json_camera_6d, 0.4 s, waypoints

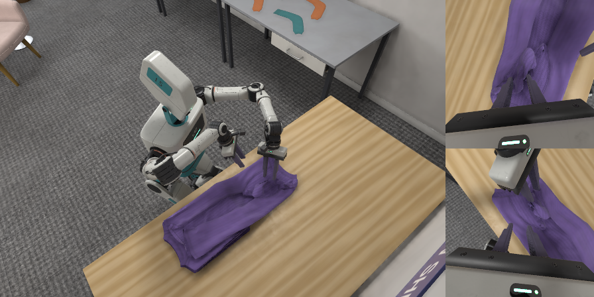R 93 60 1375, 44 56 71, -13 82 -56, 38. L 230 132 1387, 1 86 52, -88 -24 41, 37. Base. Camera 2097, -8 -57 -82
{"right": {"position": [0.093, 0.060, 1.375], "rotation": [0.890, -0.151, -0.431, -0.135, 0.816, -0.563], "gripper": 0.038}, "left": {"position": [0.230, 0.132, 1.387], "rotation": [-0.481, 0.457, -0.748, -0.877, -0.245, 0.414], "gripper": 0.037}, "base": [0.000, 0.000, 0.000]}

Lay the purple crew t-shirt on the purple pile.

{"right": {"position": [0.168, 0.032, 1.444], "rotation": [0.848, -0.198, -0.492, -0.135, 0.816, -0.562], "gripper": 0.038}, "left": {"position": [0.298, 0.130, 1.379], "rotation": [-0.288, 0.446, -0.848, -0.958, -0.124, 0.260], "gripper": 0.042}, "base": [0.000, 0.000, 0.000]}
